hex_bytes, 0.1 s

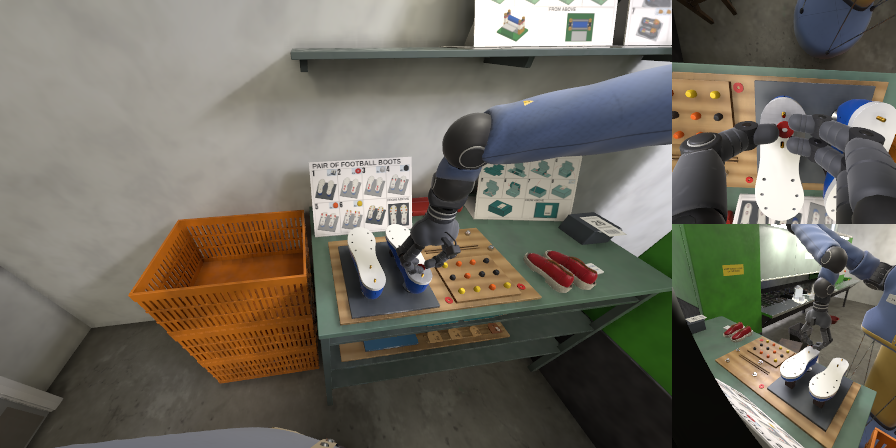R 236 490 405, 0 100 0, -99 0 -12, 9, tips 0 -18 159, 15 14 160, -15 14 160. Base. Camera 638, 0 64 77, 100 0 0

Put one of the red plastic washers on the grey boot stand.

8437EE81A800800800FFF800800800800800800800800800800800800
